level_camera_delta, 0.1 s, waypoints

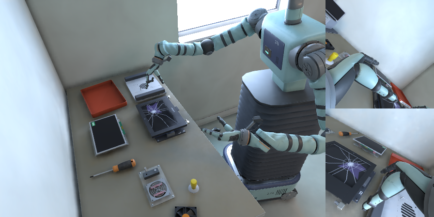R -105 694 1050, 15 93 -34, -93 1 -38, 60, tips 13 -11 103, 13 88 104, 5 37 63. L 140 633 649, -66 -13 74, 75 3 66, 60, tips 13 11 103, 13 -88 104, 5 -37 62. Base. Camera 797, -5 64 77, 100 8 0

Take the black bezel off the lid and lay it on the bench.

R500535500499500501499t500500500i501501500m500500500 L500536500500500502499t500500500i501499500m500500500 B499499500
